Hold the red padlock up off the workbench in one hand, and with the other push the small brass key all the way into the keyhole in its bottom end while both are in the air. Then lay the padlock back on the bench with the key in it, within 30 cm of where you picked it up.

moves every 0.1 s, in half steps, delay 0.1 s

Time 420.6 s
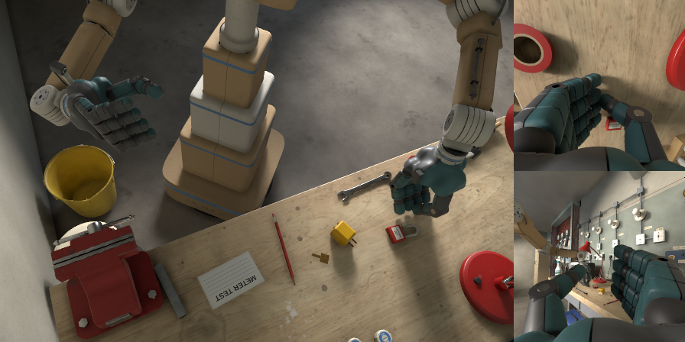C559 R460649370585456471468500405050t500460680i543536684m514536684r486536684l457536684e428651463 L625694344508598482540480411000t500512680i543493684m514493684r486493684l457493684e640615436

L497476506491498495500t500520500i500477500m500476500r500476500l500477500
L495468507485494494500t500526500i500481499m500480499r500480499l500481499
L489456495483486494500t500522500i500485499m500485499r500485499l500485499
L481450480483474494500i500488500m500488500r500488500l500488500
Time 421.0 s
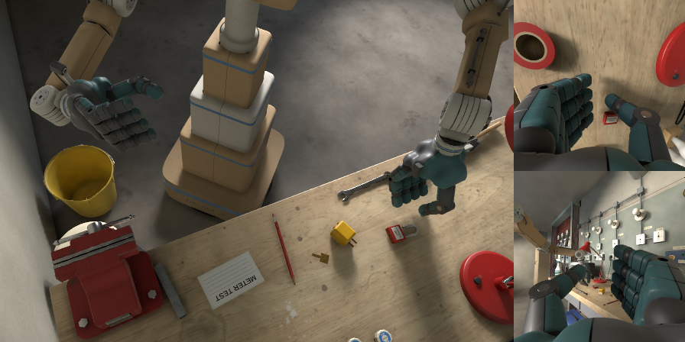C559 R460649370585456471468500405050t500460680i543536684m514536684r486536684l457536684e428651463 L624689345512596474542471414028t500528681i543474684m514474684r486474684l457474684e643611439

L476452459486454498500i500491500m500491500r500491500l500491500
L470460444488438504500
L465472440491424507500
L462484447493414511500
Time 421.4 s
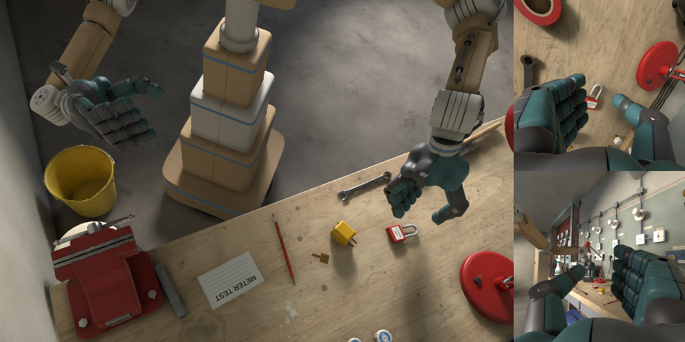C559 R460649370585456471467500405050t500460680i543536684m514536684r486536684l457536684e428651463 L619680334523593471571464439049t500539681i543464683m514464683r486464683l457464683e638616432

L458496461494410513500
L458504474494412513500
R501496506 L461512483493422511500
L468516490493436509500
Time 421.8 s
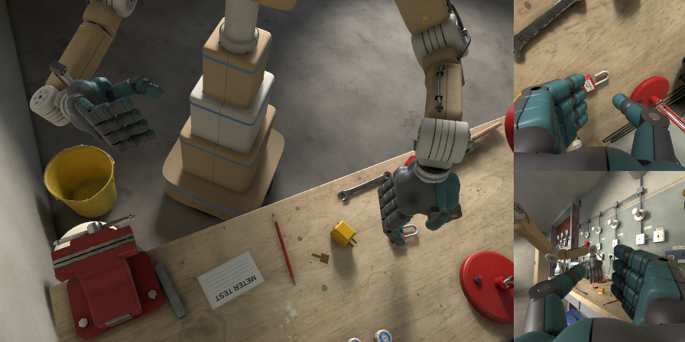C559 R460649370585456471467500405050t500460680i543536684m514536684r486536684l457536684e428651464 L611681326529595485596471499050t500539681i543464683m514464683r486464683l457464683e620628416

L477516497495454507500
L486510500497472505500
R499496504 L492504501498488500500
L496498503498496500500
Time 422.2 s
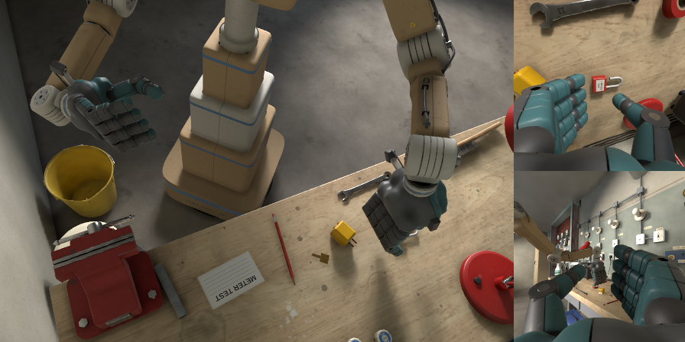C559 R460649370585456471467500405050t500460680i543536684m514536684r486536684l457536684e428651464 L606685325529595491592475529050t500539681i543464683m514464683r486464683l457464683e611632411

L499496504
hold
L501496504t500497500i500503500m500503500r500503500l500503500
L503502504506502503500t500491500i500508500m500508500r500508500l500508500
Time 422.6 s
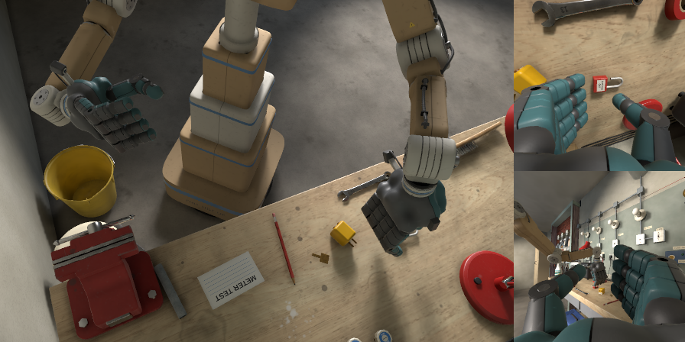C559 R460649370585456471468500405050t500460680i543536684m514536684r486536684l457536684e428651464 L606685325529595491592475530050t500539681i543464683m514464683r486464683l457464683e610632410

L505508503511502507500t500497499i500501500m500501500r500501500l500501500
L506514503516500510500t500488497i500504499m500504499r500504499l500504499
L508520503518500512500t500496500i500503500m500503500r500503500l500503500
L507520505516500510500t500496500
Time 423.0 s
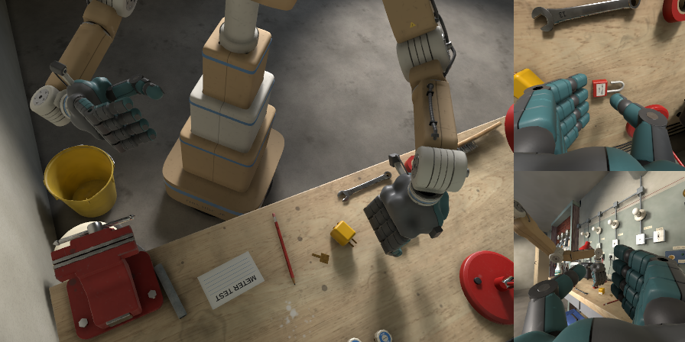C559 R460649370585456471467500405050t500460680i543536684m514536684r486536684l457536684e428651464 L608688325523597500594478527039t500533680i543468683m514468683r486468683l457468683e609630408

L501516506t500497501i500504501m500504501r500504501l500504501
L499512504502500502500i500504500m500504500r500504500l500504500
L499510504t500493498
L498506502t500483494i500507498m500507498r500507498l500507498
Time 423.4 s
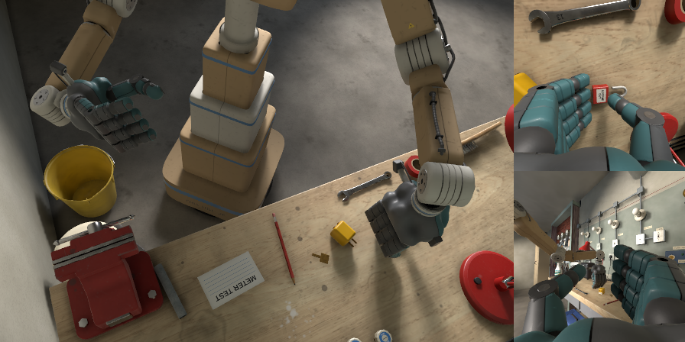C559 R460649370585456471468500405050t500460680i543536684m514536684r486536684l457536684e428651464 L608693325519598506595480526031t500529680i543473684m514473684r486473684l457473684e607629405

L499502504t500497500i500501500m500501500r500501500l500501500
Lt500492498i500504499m500504499r500504499l500504499
Lt500508503i500498501m500498501r500498501l500498501
hold
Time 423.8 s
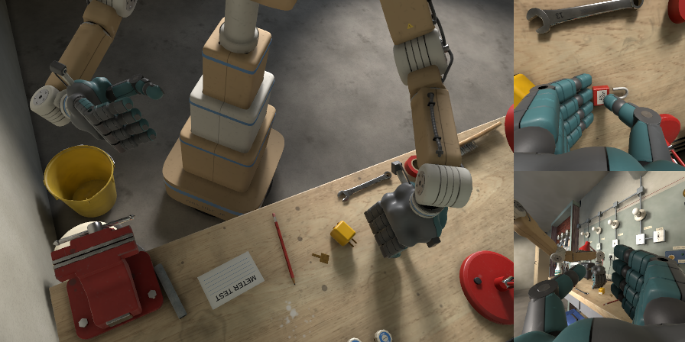C559 R460649370585456471468500405050t500460680i543536684m514536684r486536684l457536684e428651464 L608694325519598506595480526019t500521678i543476683m514476683r486476683l457476683e606630405

L500496502t500507502i500498501m500498501r500498501l500498501
hold
hold
Lt500498500i500503500m500503500r500503500l500503500
Lt500496500i500505500m500505500r500505500l500505500
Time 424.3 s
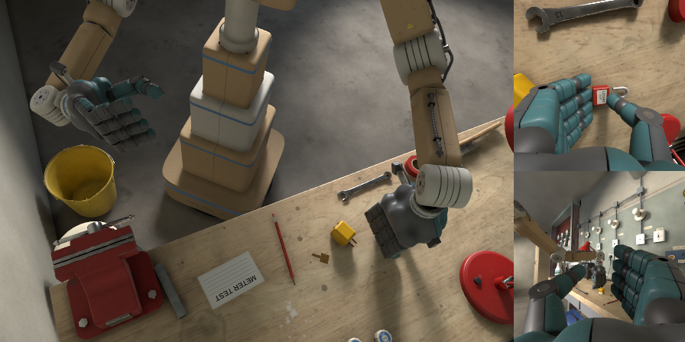C559 R460649370585456471468500405050t500460680i543536684m514536684r486536684l457536684e428651464 L608694325519598506595480526027t500528680i543475684m514475684r486475684l457475684e606629404

Li500505500m500505500r500505500l500505500
Lt500496500i500505500m500505500r500505500l500505500
Lt500496501i500505500m500505500r500505500l500505500
Li500505500m500505500r500505500l500505500
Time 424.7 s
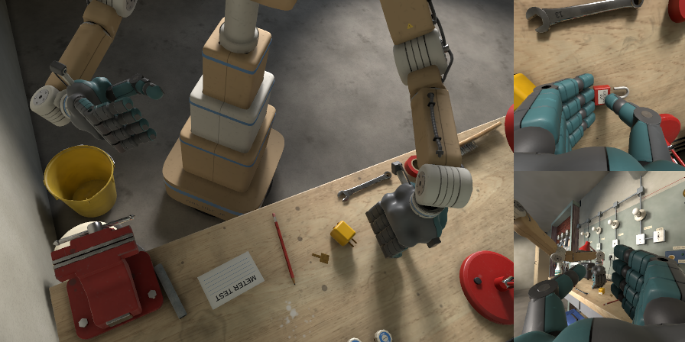C559 R460649370585456471468500405050t500460680i543536684m514536684r486536684l457536684e428651464 L608694325519598506595480526018t500524680i543480684m514480684r486480684l457480684e606629404

Lt500496500i500505500m500505500r500505500l500505500
L499496504t500495500i500506500m500499500r500499500l500506500
Lt500499500i500506500l500506500
Lt500499499i500506499l500506499
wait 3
